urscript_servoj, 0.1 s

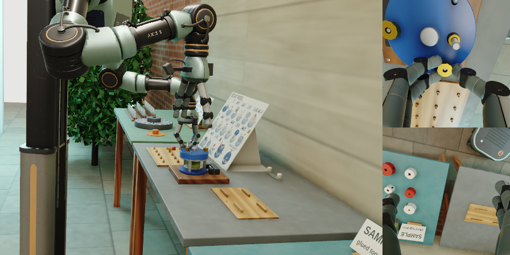R joints 0 54 125 59 -108 -91, 384 -370 349, 3 0 -100, -50 87 -1, 126, tips 0 -75 146, 12 74 147, -12 74 147. L joints -13 22 106 21 -91 27, 348 334 126, 0 0 -100, -93 -36 0, 12, tips 0 15 146, 12 -14 147, -12 -13 146. Torso joints 930. Base. Camera 407 -1477 519, -2 98 -18, 100 4 7
servoj([0.0021, 0.9445, 2.1826, 1.0248, -1.8913, -1.5826]) # right
rq_move(0) # right
set_thumb([0.000, -0.075, 0.146]) # right
set_index([0.012, 0.074, 0.147]) # right
set_middle([-0.012, 0.074, 0.147]) # right
servoj([-0.2327, 0.3757, 1.8417, 0.3663, -1.5887, 0.4690]) # left
rq_move(232) # left
set_thumb([0.000, 0.015, 0.146]) # left
set_index([0.012, -0.014, 0.147]) # left
set_middle([-0.012, -0.013, 0.146]) # left
set_torso([0.930])
set_base([0.000, 0.000, 0.0000])

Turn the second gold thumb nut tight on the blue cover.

servoj([-0.2333, 0.3799, 1.8416, 0.3704, -1.5893, -0.0533]) # left
rq_move(255) # left
set_thumb([0.000, 0.006, 0.142]) # left
set_index([0.012, -0.008, 0.144]) # left
set_middle([-0.012, -0.008, 0.144]) # left
set_base([0.000, 0.000, 0.0002])
